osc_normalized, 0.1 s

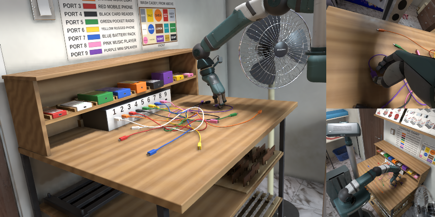R 94 599 801, 38 21 -90, -50 -77 -39, 20, tips 15 30 124, 24 65 125, 7 65 124. Base. Camera -1024 7 1117, 75 61 -25, 61 -79 -8

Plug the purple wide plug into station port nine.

[0.000, 0.000, 0.025, 0.000, 0.000, 0.000, 0.33, 0.000, 0.000, 0.000, 0.000, 0.007, 0.000, -0.006, 0.009, 0.000, 0.000, 0.000, 0.000]
